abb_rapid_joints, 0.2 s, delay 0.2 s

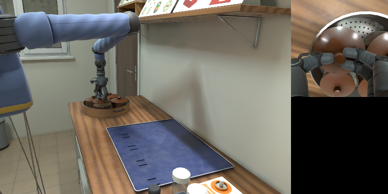R joints 97 7 -112 98 -69 4 94, 689 128 122, 0 0 -100, 7 100 0, 16, tips 0 -22 158, 15 16 160, -15 15 160. Torso joints 795. Base. Camera -82 -1188 599, 64 71 -29, 74 -67 2
MoveAbsJ [97.2,6.5,-111.9,97.6,-68.5,4.0,94.3], vmax, fine, tool0;
g_MoveTo 15.9;
Set_thumb [0.0,-22.5,157.6];
Set_index [15.2,16.4,160.0];
Set_middle [-15.2,15.4,159.5];
Set_torso [795.3];
Set_base [0.0,0.0,0.0];

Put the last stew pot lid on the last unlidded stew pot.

MoveAbsJ [96.9,6.5,-112.0,97.5,-68.4,3.7,94.2], vmax, fine, tool0;
g_MoveTo 1.1;
Set_thumb [0.0,-12.7,152.8];
Set_index [15.2,6.8,155.1];
Set_middle [-15.2,8.1,156.4];
